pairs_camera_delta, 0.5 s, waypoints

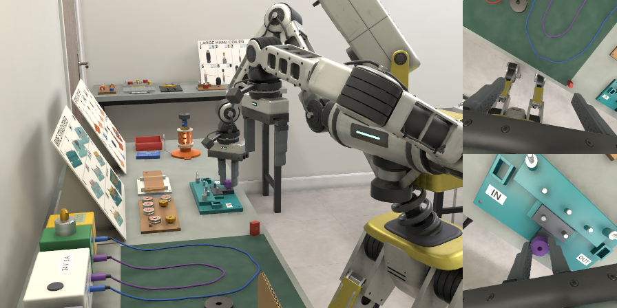R -8 79 1694, 2 96 28, -88 -12 46, 27. L 70 -3 1220, 1 96 28, -48 -24 84, 110. Base. Camera 1413, -1 -96 -28

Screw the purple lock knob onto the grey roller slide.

R: position x=+0 y=+0 z=+0 rotation rx=+0.0 ry=-0.5 rz=-0.1 grip=+15 | L: position x=+0 y=+0 z=+0 | base forward=+0 left=+0 turn_left=+0.0
